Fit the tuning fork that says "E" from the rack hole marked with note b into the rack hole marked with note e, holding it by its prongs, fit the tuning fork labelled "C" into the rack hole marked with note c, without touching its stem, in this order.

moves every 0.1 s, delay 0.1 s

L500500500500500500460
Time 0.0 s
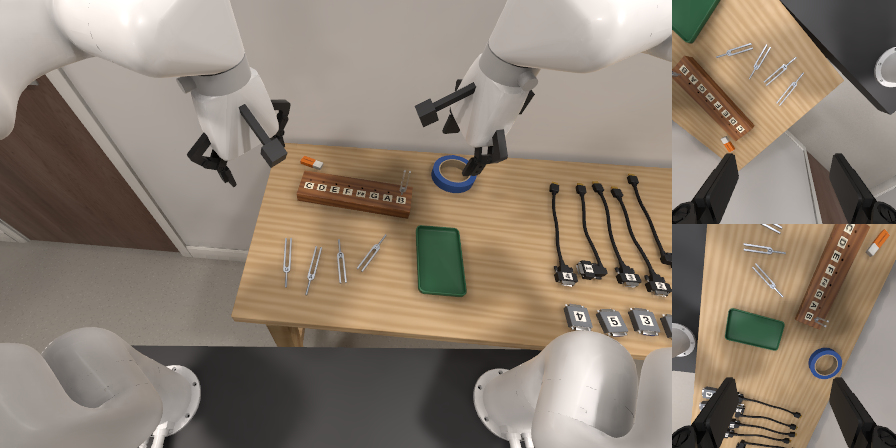C556 R559609357492600505482493598089e616555261 L472608348508600499424505435089e410552258

R506499498 L502501501500498499460
R514499495 L506502501500495498460
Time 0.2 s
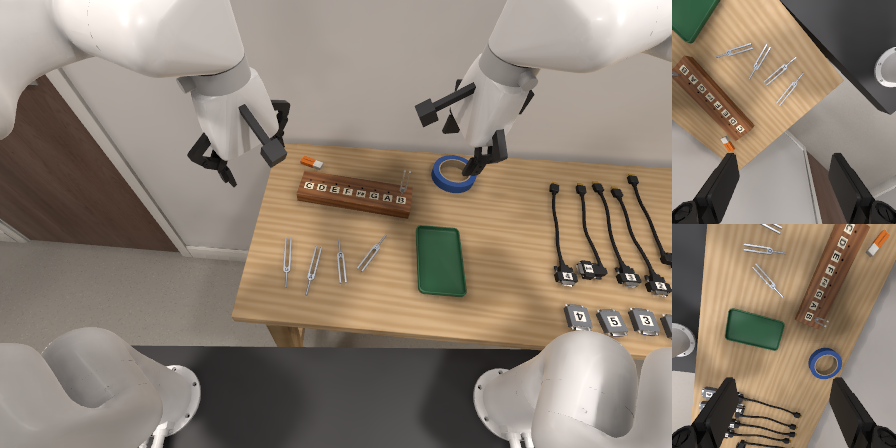C556 R559609357492600505482493598089e616555261 L472608348508600499424505435083e410552258

R528497492 L512504502500490497469
R540496488 L517505504501486496500
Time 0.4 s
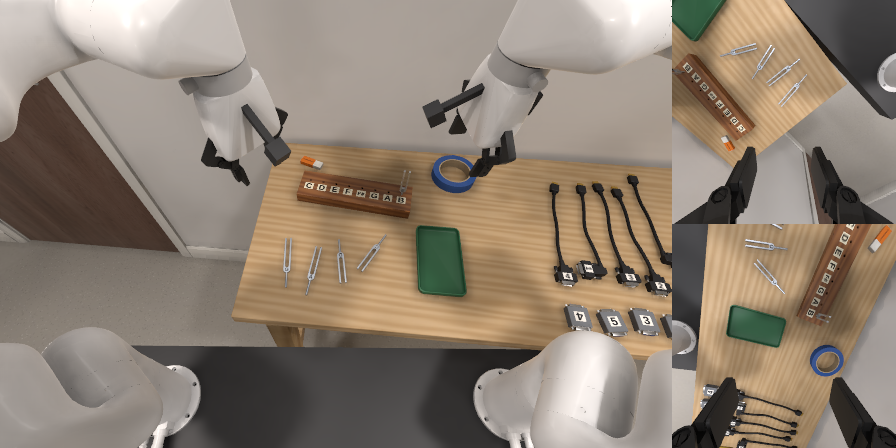C556 R563608356492600505482493598089e617556260 L473609348509600500427507432047e410552258

R549495485 L520506506501483495500
R551495484 L522506505501482494500
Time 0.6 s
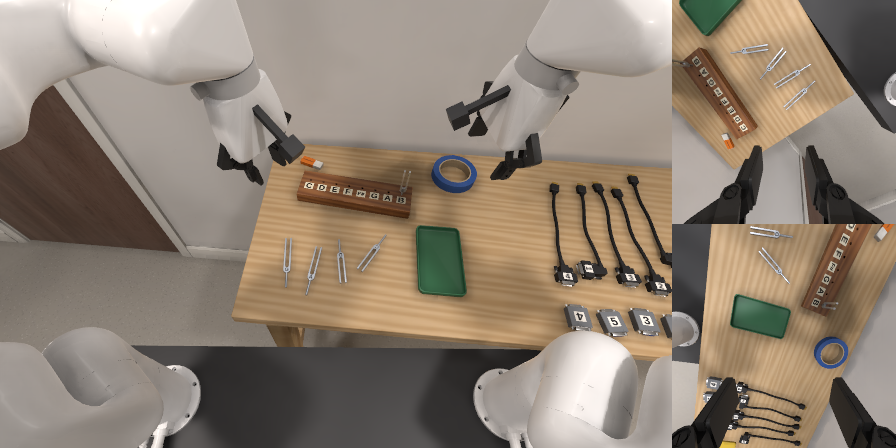C556 R572607353492599506482493598089e621558256 L477610349512599502436509424045e411551259

R551495484e517518477 L521507505501481494500
R551495484e515517479 L522507505502482494500
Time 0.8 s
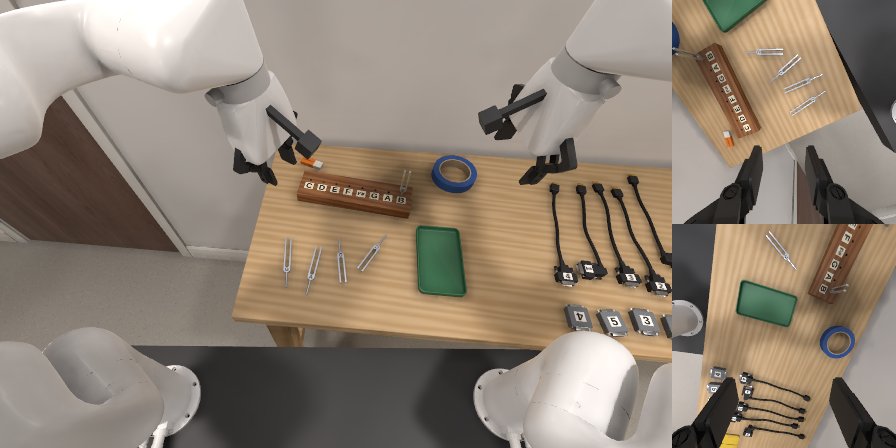C556 R583606350492599506482493598089e625562250 L482611350516599504447512416045e412551259

R541496487e510513484 L522507505502482494500
R530497491 L521508505501481494500
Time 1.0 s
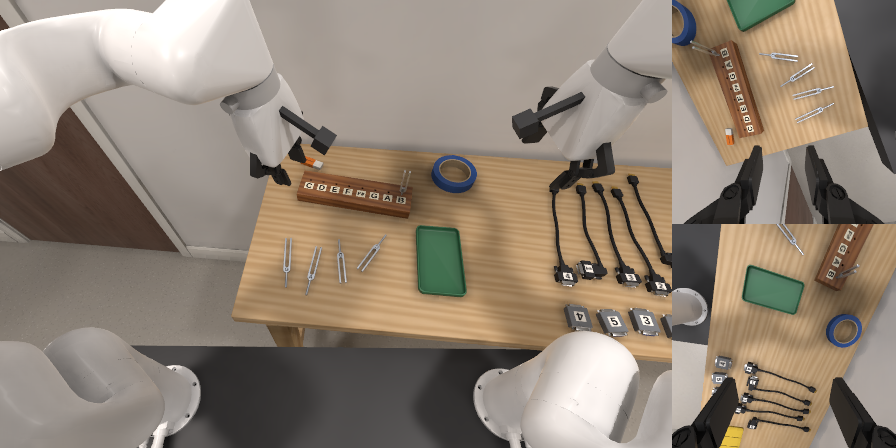C556 R593605347492599506482493598089e628566246 L486612351519598507459515410045e413551259

R517498495 L521507506501481493500
L522507506502482494500
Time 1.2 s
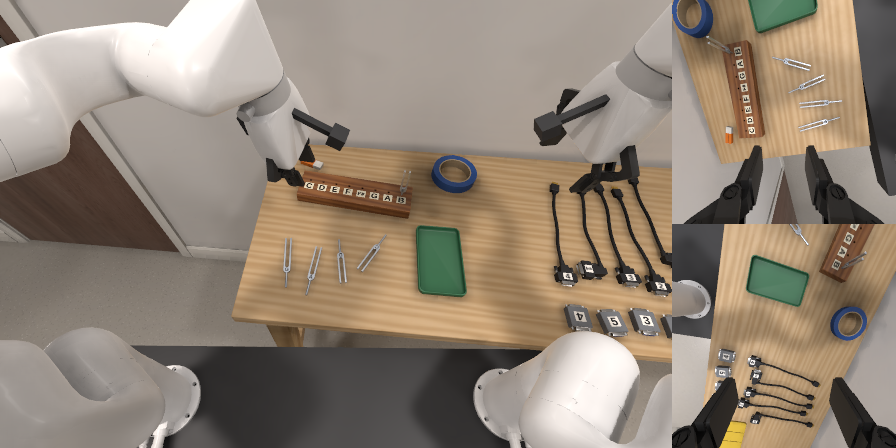C556 R598605345492599506482493598089e630568243 L491614353522597510473516405045e414551259

L522507506502482494500
L522507505501482494500
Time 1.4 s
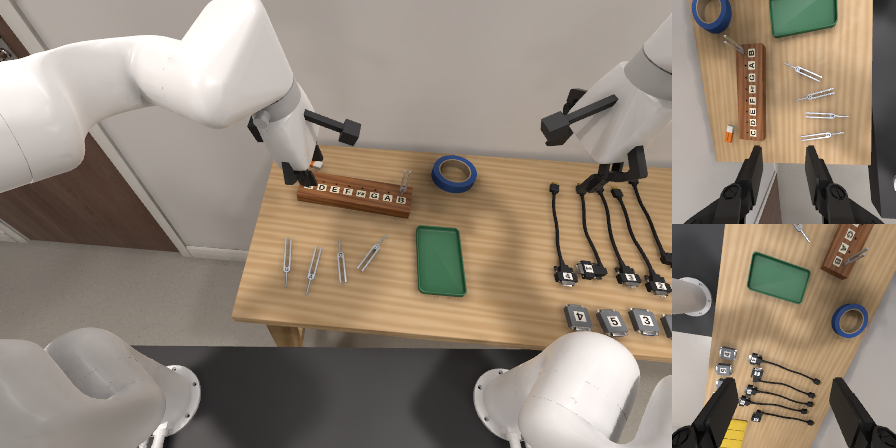C556 R599605345492599506482493598089e630568242 L495615354524596515486518403045e415551260

R500500500 L521506505501481493500
L521506506502481494500
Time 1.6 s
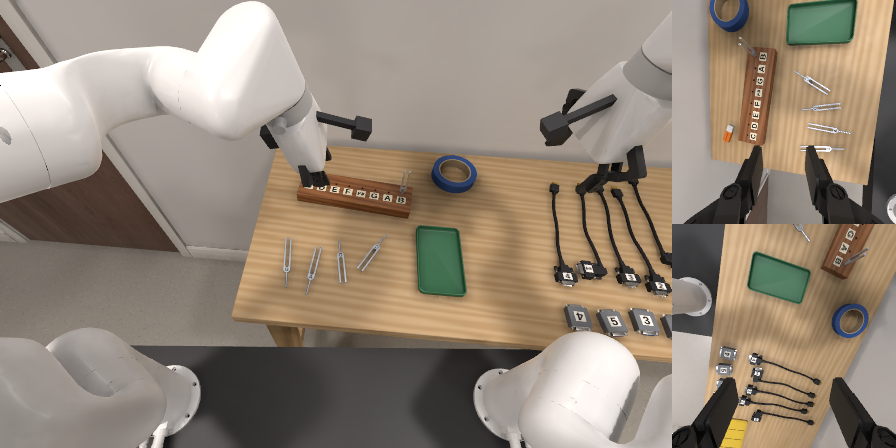C556 R599605345492600505482493598089e630568242 L500617355526595518500519402045e417550261

L521507506502482494500
L521507506502482494500
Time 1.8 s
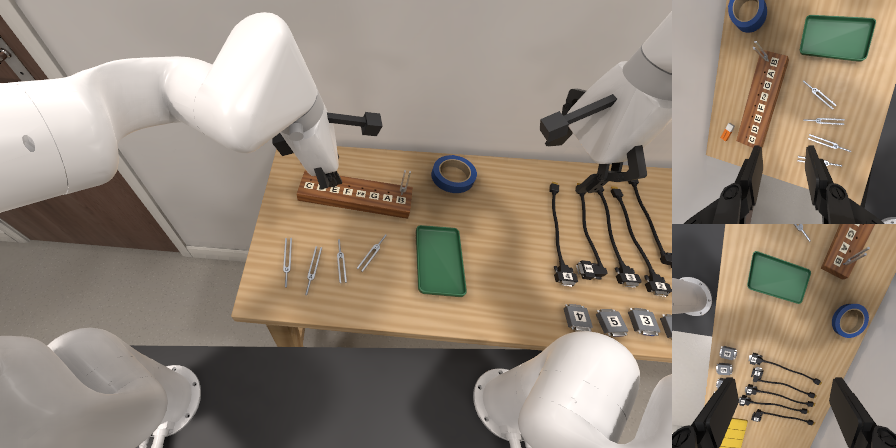C556 R599605345492600505482493598089e630568242 L504618356527593523514520403045e419550261

L521507505501482494500
L522507505501482494500
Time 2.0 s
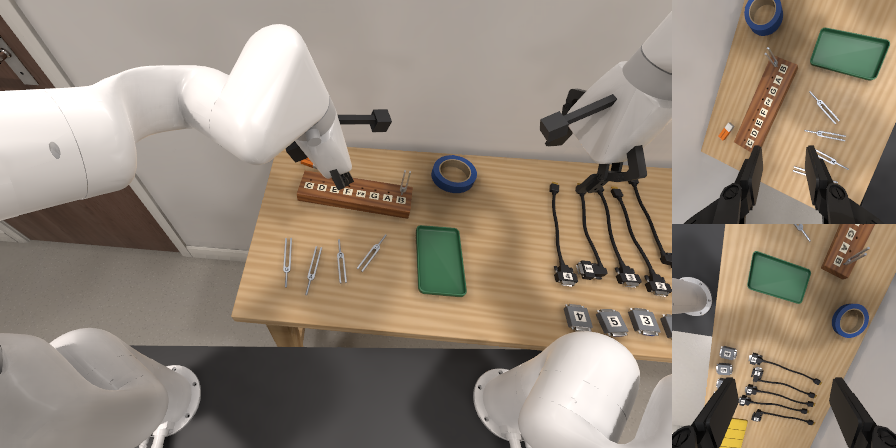C556 R599605345492600505482493598089e630568242 L508620358528592527528520406045e421550263

L521506506502482494500
L521506506502481494500
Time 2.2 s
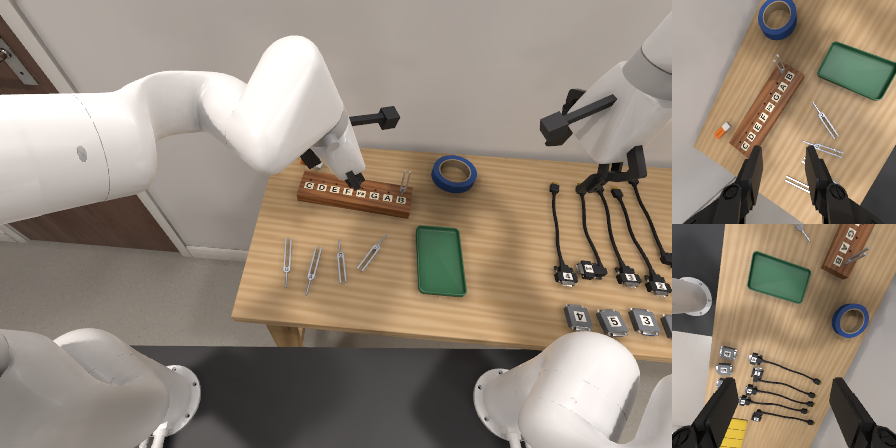C556 R599605345492600505482493598089e630568242 L513621359528591531540519410045e423550264

L521506506502481494500
L521506505501482494500
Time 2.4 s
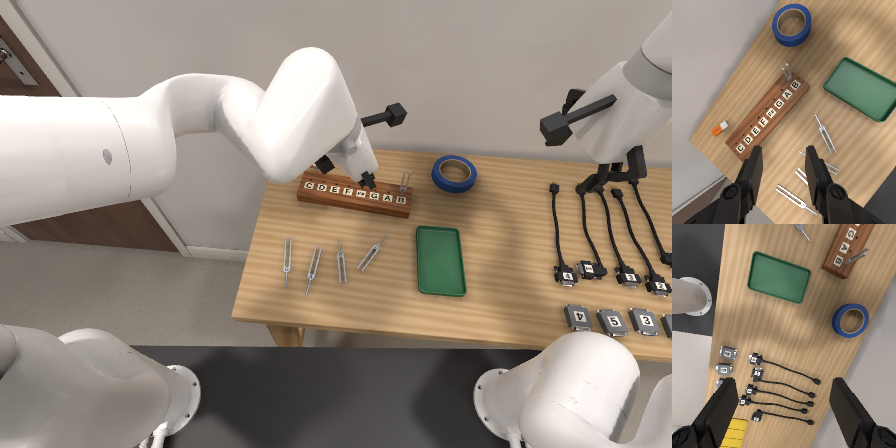C556 R599605345492600505482493598089e630568242 L517622360527589536553518417045e425550266

L519506505501482494500
L517507505501481494500
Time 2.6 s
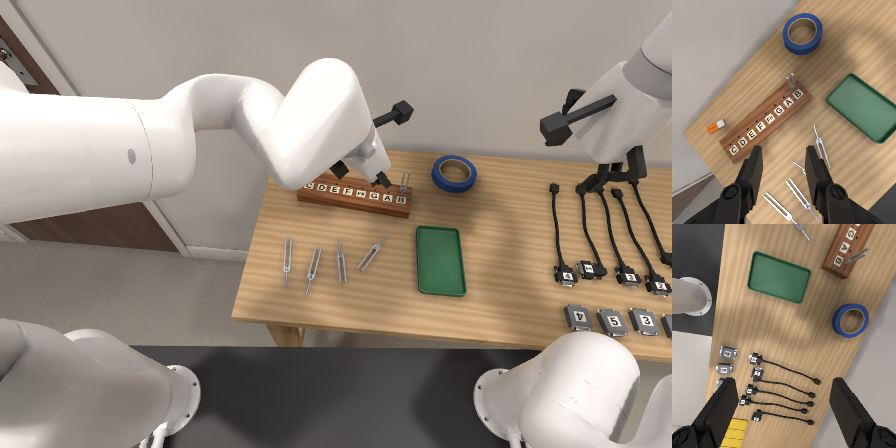C556 R599605345492600505482493598089e630568242 L522624361526588540564516425045e428550269

L516506505502481494500
L514505505502481494500
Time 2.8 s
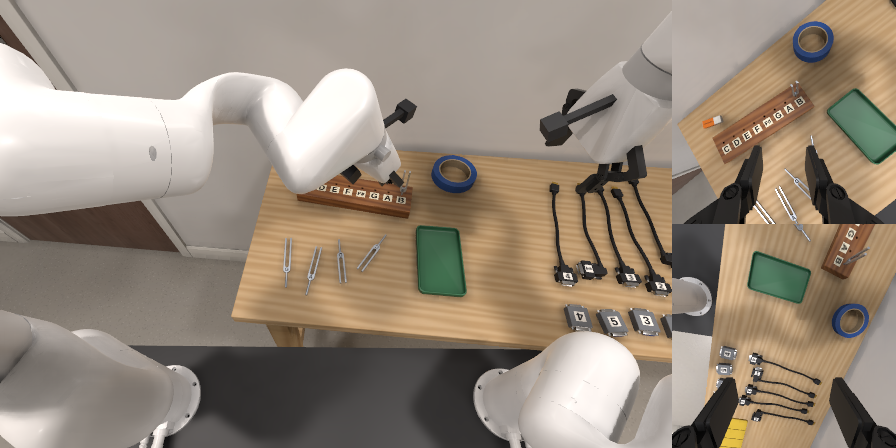C556 R599605345492600505482493598089e630568242 L525625362523587544574513434045e430550272

L512505505501482494500
L512505504501482494500
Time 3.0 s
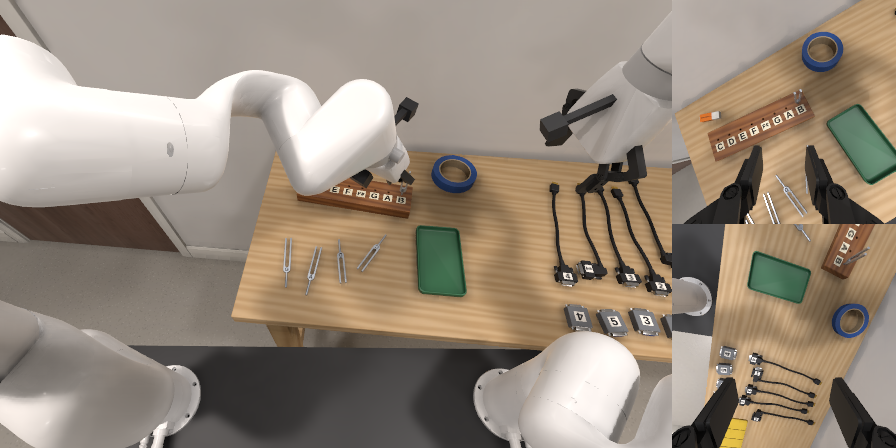C556 R599605345492600505482493598089e630568242 L528626363521585548583511445045e432550274

L511505504501481494500
L510505503501481494500
